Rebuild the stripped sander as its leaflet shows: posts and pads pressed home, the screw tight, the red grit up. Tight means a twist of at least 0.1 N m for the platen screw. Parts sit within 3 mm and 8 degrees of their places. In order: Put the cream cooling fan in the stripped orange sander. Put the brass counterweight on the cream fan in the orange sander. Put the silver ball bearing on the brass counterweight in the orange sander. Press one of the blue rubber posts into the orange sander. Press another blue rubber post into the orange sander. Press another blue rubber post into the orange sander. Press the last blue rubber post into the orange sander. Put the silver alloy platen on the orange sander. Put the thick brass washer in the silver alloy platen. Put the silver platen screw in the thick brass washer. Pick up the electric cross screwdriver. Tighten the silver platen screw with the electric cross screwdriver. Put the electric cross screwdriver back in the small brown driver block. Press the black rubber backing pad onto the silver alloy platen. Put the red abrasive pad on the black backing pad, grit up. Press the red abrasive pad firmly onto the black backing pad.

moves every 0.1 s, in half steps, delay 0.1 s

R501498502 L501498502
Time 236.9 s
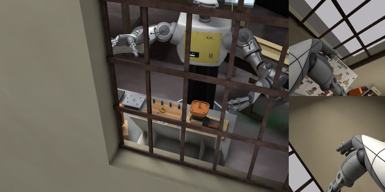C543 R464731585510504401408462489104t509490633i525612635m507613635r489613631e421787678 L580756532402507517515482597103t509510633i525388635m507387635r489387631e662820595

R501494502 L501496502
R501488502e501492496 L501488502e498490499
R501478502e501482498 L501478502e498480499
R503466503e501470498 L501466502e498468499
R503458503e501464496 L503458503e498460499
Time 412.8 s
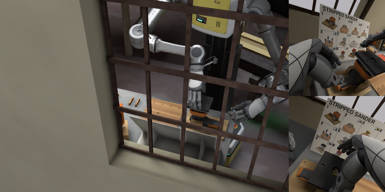C543 R556793566524597491462501408104t508484630i525617632m506618633r489619629e480749644 L594804553429557541550500586026t515471634i524428636m506428635r489427631e678804630

R405474523499498502500t500501500i501500500m500499500r500499500
R394490526i500501500e429482562
R391498527i500502499e431482567
R392498525e437484569
R392502525499500502500e443486570
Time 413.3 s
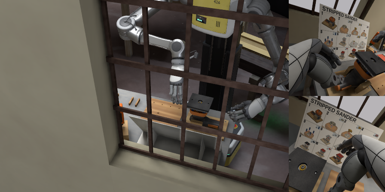C543 R531789571523597491463500407104t508486631i525616633m506617633r489617629e463743657 L593804553429557541550500586026t515471634i524428636m506428635r489427631e678804630

R392506525
R392512525499500502500
R392516525
R394522524499498502500
R394528524e470492564
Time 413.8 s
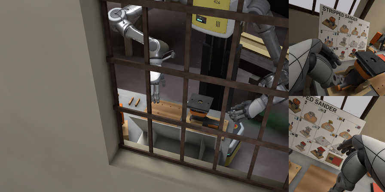C543 R506791576522597490463499407104t508486630i525616633m506617633r489617629e450741676 L594804553429557541550500586026t515471634i524428636m506428635r489427631e678804630

R397534523499500502500e475494559
R397538523e481500555
R401542522e485504550
R401544522499500502500e487500542
R401544522
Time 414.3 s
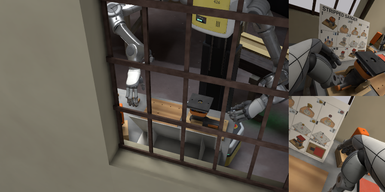C543 R476802581521597491464499407104t508486630i525616633m506617633r489617629e443740691 L593804553429557541550500586026t515471634i524428636m506428635r489427631e678804630

R399542521
R399542521498500501500
R401542522
R401542522
R401542522e499496502
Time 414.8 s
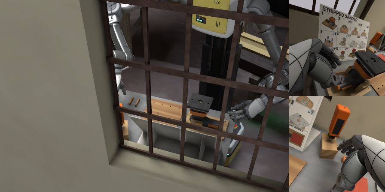C543 R450813585520597490464498407104t508486630i525616633m506617633r489617629e441740699 L593804553429557541550500586026t515471634i524428636m506428635r489427631e678804630

R404542521499500504500e500496492
R410538520e502494488
R426532517e503496484
R446520513e503496484
R473510506e504500489
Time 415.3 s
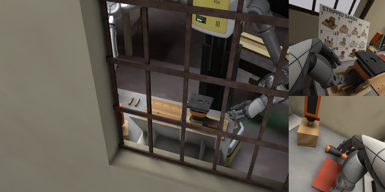C543 R428823589519598490465497406104t508486630i525616633m506617633r489617629e441739699 L593804553429557541550500586026t515471634i524428636m506428635r489427631e678804630

R491500503e502500492
Re502502494
hold
R502502501
R504518501
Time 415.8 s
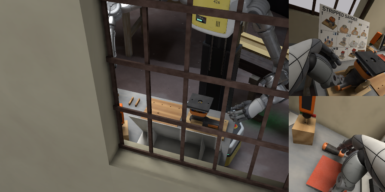C543 R425824590519598490465497407104t508486630i525616633m506617633r489617629e441738698 L593804553429557541550500586026t515471634i524428636m506428635r489427631e678804630

R506534502499500502500
R504542501
R504542501
R501536502
R503530503
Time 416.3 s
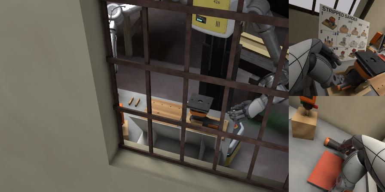C543 R426834590518598490465497407104t508486630i525616633m506617633r489617629e443744696 L593804553429557541550500586026t515471634i524428636m506428635r489427631e678804630

R501516502
hold
hold
R501498502i500499501m500499501r500499501
Rt500503502i500496502m500496502r500496502
Ri500495502r500495502
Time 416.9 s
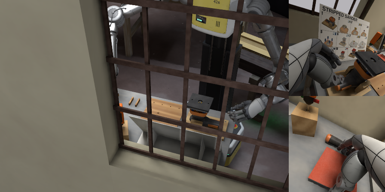C543 R426837590518598489465496407104t508486630i525616633m506616633r489617629e444747695 L593804553429557541550500586026t515471634i524428636m506428635r489427631e678804630

Rt500504502i500495502m500495501r500495501
Rt500503502m500496501r500496501
Rt500504502i500497501r500494500
Ri500494500m500495500r500494500
Rm500495500r500495500
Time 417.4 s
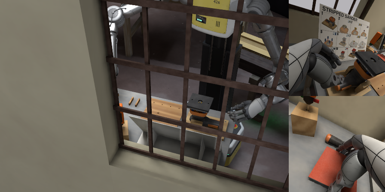C543 R425837590518598489465496407104t509490633i525610635m506610635r489610631e444747695 L593804553429557541550500586026t515471634i524428636m506428635r489427631e678804630

Rt500499500i500501500m500495500r500501500
Rt500504501i500500501m500499500r500499500
Rt501510502i500495501m500499500
Rt501517503i500490501m500497500
Rt500518503i499490501m500495500r500497501
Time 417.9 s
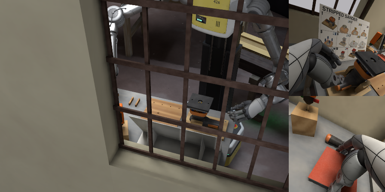C543 R425837590518598489465496407102t509489633i525608636m506607635r489607631e444747695 L593804553429557541550500586026t515471634i524428636m506428635r489427631e678804630

Rt500516503m500494500r500496501
Rt500515503
Rt500516503
R504498501t500516503r500497500
Rt500516503
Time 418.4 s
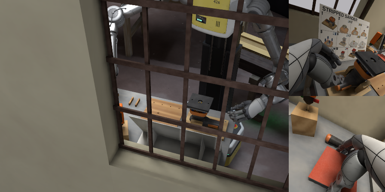C543 R425837590518598489465496407099t509492634i525607635m506606635r489606631e444747695 L593804553429557541550500586026t515471634i524428636m506428635r489427631e678804630

Rt500516503
Rt500516503
Rt499516503i500490502r500496501
Rt499516503
Rt499516503
Rt499517503m500496501r500497500
Rt499517503i499491501r500498500
R501496502t499517503
R501492502t499517503r500497501
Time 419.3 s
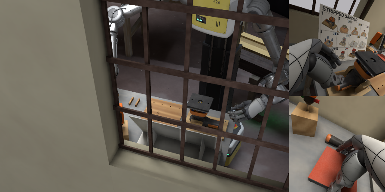C543 R426837590518598490465496407099t509491633i525606636m506606635r489606631e444747695 L593804553429557541550500586026t515471634i524428636m506428635r489427631e678804630

R503488503t499516503
R503486503t499516503
R501484502t499516503r500497500
R501482502t499516503r500498500
R501484502t499517503
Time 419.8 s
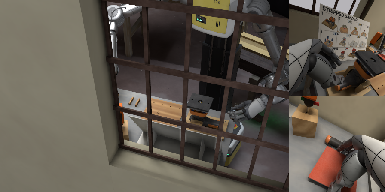C543 R426835590518598489465496407099t509491633i525606635m506606636r489606631e443746696 L593804553429557541550500586026t515471634i524428636m506428635r489427631e678804630

Rt499516503r500497501
Rt499516503
Rt499516503
Rt499516503r500498500
R506482502t499516503
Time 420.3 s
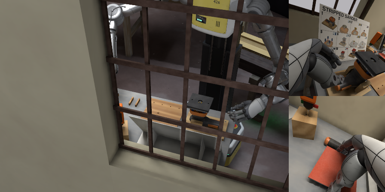C543 R426833590518598489465496407099t509491633i525606635m506606636r489606632e443745696 L593804553429557541550500586026t515471634i524428636m506428635r489427631e678804630

R511456499t499516503e491472501
R533440495t499516503
R568440490t498516503r500497500
R596448486502500501500t498516503i500490502
R606452482t498516503
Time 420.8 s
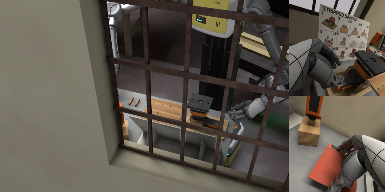C543 R430825589518598489464496407099t509492634i525606635m506606636r489607631e441741700 L593804553429557541550500586026t515471634i524428636m506428635r489427631e678804630

R608456481t498516503r500497501
R609456479501500498500t498516503e505502478
R608456481502500499500t498516503e506500473
R608454481t498516503r500498500e509500465
R608454481502500501500t498516503e511500457
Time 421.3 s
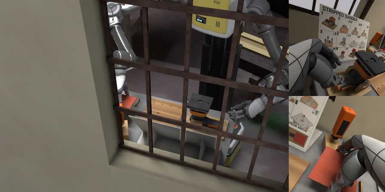C543 R460811584517598490464497407099t509491633i525606636m506606636r489606631e442743698 L593804553429557541550500586026t515471634i524428636m506428635r489427631e678804630

R608454481t498516503e513498450
R606456480t498516503r500497500e515496446
R606458480502500499500t498516503
R610462482t498516503
R613464480t498516503r500496501
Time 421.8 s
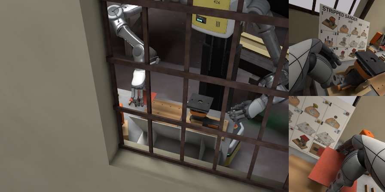C543 R487800579517598491463498407099t509491633i525606636m506606636r489606631e446743686 L593804553429557541550500586026t515471634i524428636m506428635r489427631e678804630

R613472480500500500500t498516503e538506424
R613480480t498516503e546506420
R613486480502500501500t498516503r500497500e552510420
R613492480t498516503e558512420
R613498478t498516503m501496500e564514421
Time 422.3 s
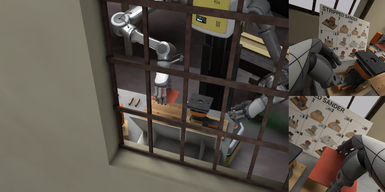C543 R517794574516598492462499407099t509491633i525606636m506606636r489606631e456745667 L594804553429557541550500586026t515471634i524428636m506428635r489427631e678804630

R615502481t498516503e571520426
R613504480t498516503r500496501e576520429
R610504482t498516503m500496500e579514432
R597504484t498516503e572510443
R577502488t498516503r500497501e559508458
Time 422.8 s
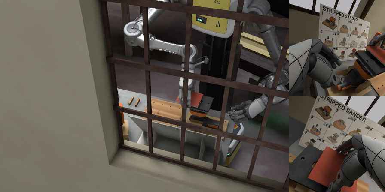C543 R546795568516598493462500407099t509491633i526606636m507606636r489606631e474749648 L594804553429557541550500586026t515471634i524428636m506428635r489427631e678804630

R548500494t498516503
R521500500t499516503
Rt499516503r500498500
Rt499516503
Rt499516503
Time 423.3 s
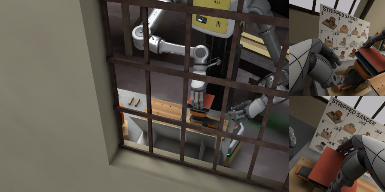C543 R558796566516598493462500407099t509491633i526606636m507606636r489606632e483750642 L594804553429557541550500586026t515471634i524428636m506428635r489427631e678804630

Rt499516503
Rt499516503i498490502r500497500
R497498503t499516503
Rt499516503
Rt499516503i499490501r500496501
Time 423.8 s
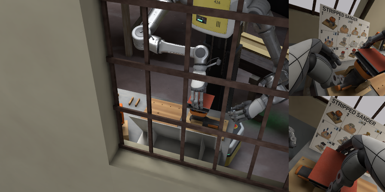C543 R558796566516598493463500407099t509491633i525606636m507606635r489606631e483750642 L594804553429557541550500586026t515471634i524428636m506428635r489427631e678804630

Rt499516503
Rt499516503
Rt499516503r500497500
R499502502499502498500t499516503
R497506503497502495500t499516503
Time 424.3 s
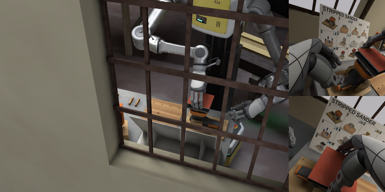C543 R557796566516598493463500407099t509491633i525606635m507606635r489606631e483750642 L594804553429557541550500586026t515471634i524428636m506428635r489427631e678804630

R497510503498502493500t499516503
R497510503498500493500t499516503
R497510503t499516503m499496500r500496501
R499508504t499516503i500490502
Rt499515503
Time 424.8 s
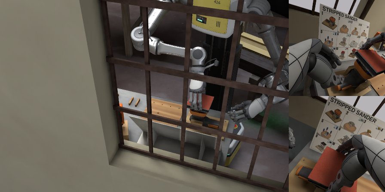C543 R557798566521597491462500408099t509492634i525606635m507606635r489606631e482753644 L593804553429557541550500586026t515471634i524428636m506428635r489427631e678804630

Rt499515503m500496500r500497501
Rt499515502
Rt499515502
Rt499511502i499492501m500497500r500498500
Rt500503501i500498500m500499500r500499500
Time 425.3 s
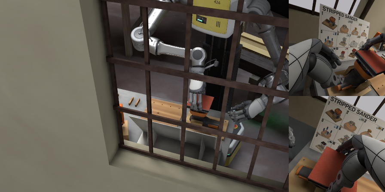C543 R557799566521597491462500408098t509492633i525606636m506606635r489606632e482753645 L594804553429557541550500586026t515471634i524428636m506428635r489427631e678804630

Rt500499500i500501500m500501500r500501500
hold
Rt500499499i500501500m500501500r500501500
Rm500501500r500501500
Rt500496498i500502500m500503500r500503500
